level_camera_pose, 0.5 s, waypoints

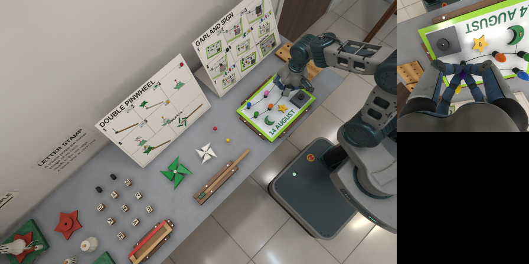R 274 960 519, 0 100 0, -96 0 29, 13, tips 0 -16 156, 15 0 156, 0 16 156, -17 0 156. Base. Camera 1040, -10 94 32, 99 11 0
R569740380500600500404500529013t500500500i500500500m500500500r500500500 B500500500

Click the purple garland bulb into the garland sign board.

R568745380500600500404500529000t500519489i469500479m500470479r531500479
